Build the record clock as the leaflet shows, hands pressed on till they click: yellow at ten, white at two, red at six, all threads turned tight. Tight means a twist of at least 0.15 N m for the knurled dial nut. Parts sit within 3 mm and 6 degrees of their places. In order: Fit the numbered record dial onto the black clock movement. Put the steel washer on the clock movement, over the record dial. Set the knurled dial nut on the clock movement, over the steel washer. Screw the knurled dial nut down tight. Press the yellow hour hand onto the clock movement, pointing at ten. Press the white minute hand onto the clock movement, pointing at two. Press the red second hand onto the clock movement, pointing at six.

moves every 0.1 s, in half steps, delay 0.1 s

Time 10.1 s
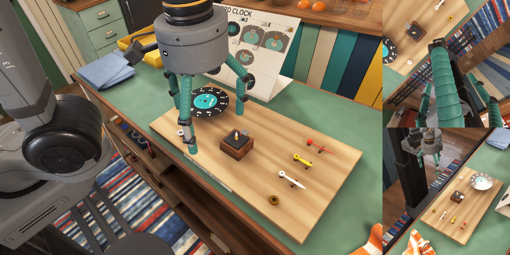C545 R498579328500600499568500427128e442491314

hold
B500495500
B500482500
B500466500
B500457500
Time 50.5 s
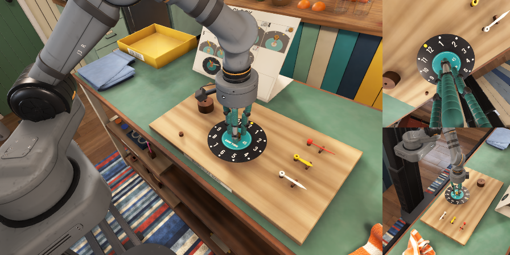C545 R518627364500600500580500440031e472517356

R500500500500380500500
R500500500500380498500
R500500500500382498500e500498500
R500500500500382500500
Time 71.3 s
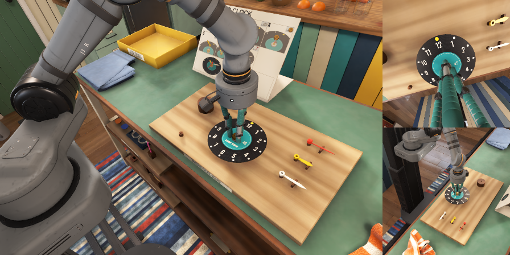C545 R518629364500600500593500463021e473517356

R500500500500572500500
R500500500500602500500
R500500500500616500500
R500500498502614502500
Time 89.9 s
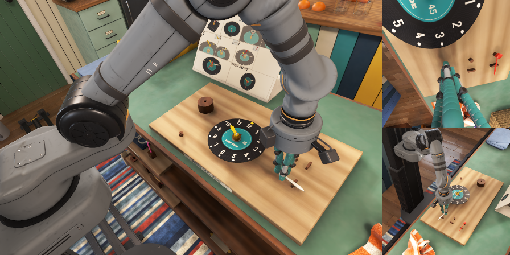C545 R545639335500600500528500596012e507519333

hold
R498478502
R497458504501498496500
R487450510502494488500
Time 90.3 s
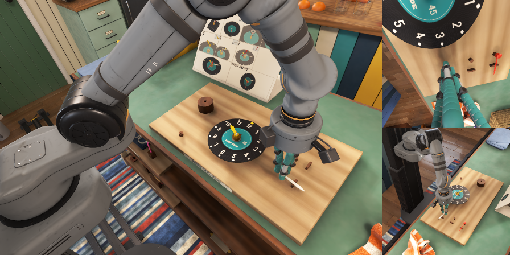C545 R545637336500600500528500596012e506517333

R478454517504490481500
R473456524503488477500
R469458528503486475500
R460458537501480478500e434452502
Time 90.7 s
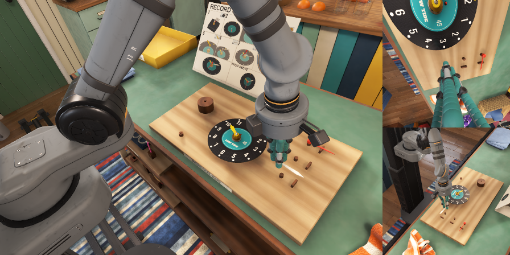C545 R541627339514599503521494598012e494507334

R451456546500472484500e433456498
R441458560499464494500e436464500
R432464571495458505500e450476502
R438486566490462519500e487496512
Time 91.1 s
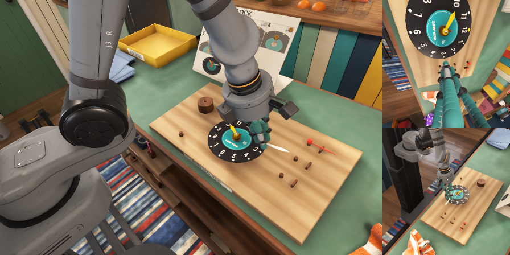C545 R531617349526596507500492600012e479497335

R452506554488470530500e525514523
R469520542488480532500e542524529
R479526529491486525500
R486524516496492515500
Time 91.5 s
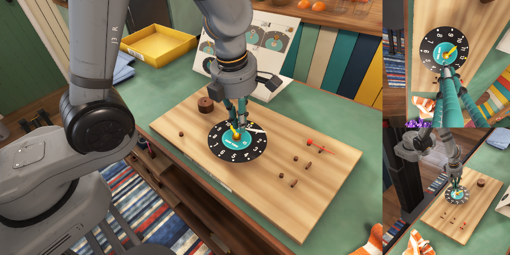C545 R520616361508600502478499598012e480498340

R493518507499496506500
R498510502
hold
hold
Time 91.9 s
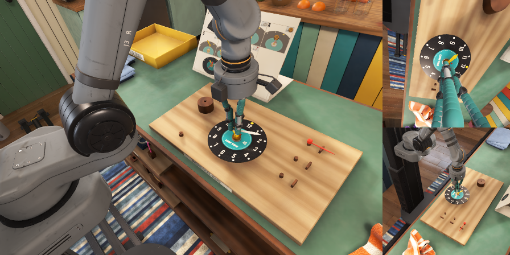C545 R518620364500600500474500597012e485502343

hold
hold
R500502500498490502500e509504491
R502504502498480502500e515512476
R502506500500480500500e513512474
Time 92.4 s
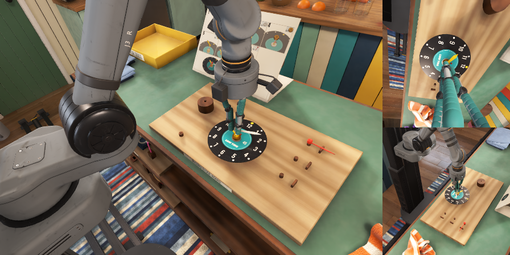C545 R518621364500600500472500596012e485502342

R500508498
R498510500
R498512502
R500512500
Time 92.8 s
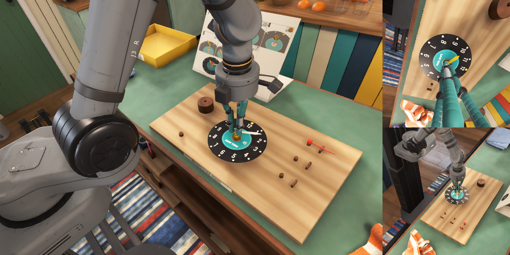C545 R518622364500600500463500593012e488504339

R500512500
R500512500
R500512500
R500514500
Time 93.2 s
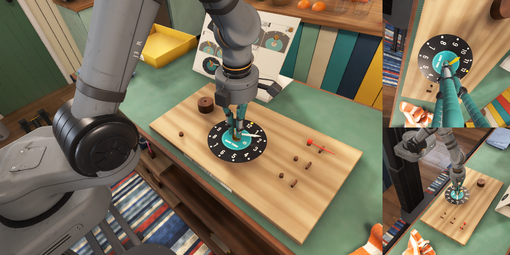C545 R518624364500600500463500593012e489505340

R500520500
R500524500
R500528500
R500534500
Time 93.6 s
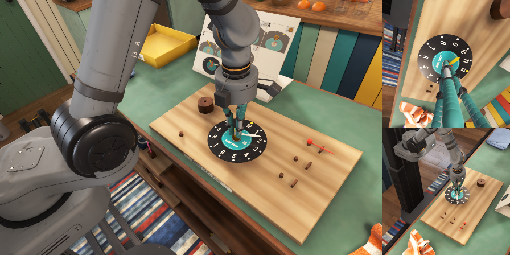C545 R518625364501600500463500593012e489505341

R502502502
hold
hold
hold
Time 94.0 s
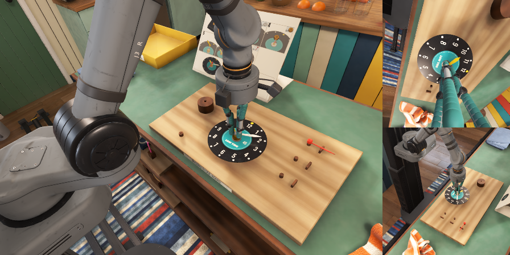C545 R519625364500600499463500593012e489505340

hold
hold
R500498500500500500510
R498494500
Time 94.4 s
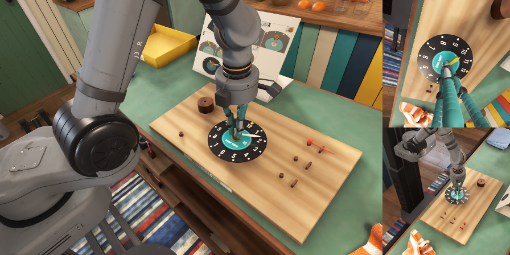C545 R519625364500600500463500593012e489505340

R500492500
R502492500500500500509
R506478499502502498500
R516462498507506491500
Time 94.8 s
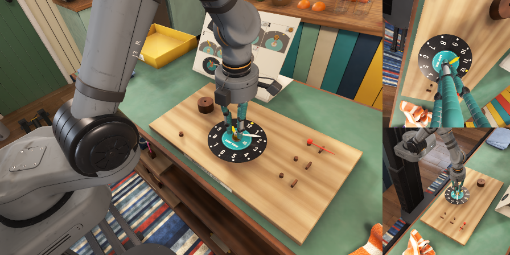C545 R519623364500600500463500593026e488505340

R538466495515512478500
R560482493524520469500
R588496493527532471500
R608504495523540477500
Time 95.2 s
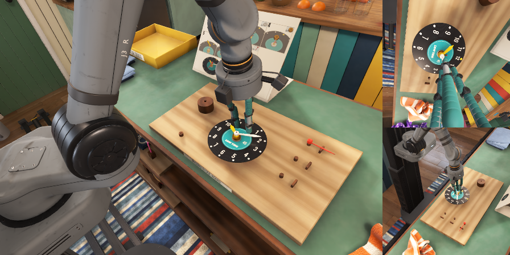C545 R526617363516598510471495596027e484500332

R612512496517540488500
R602518497510538499500
R582518498503532508500
R566516500499524512500
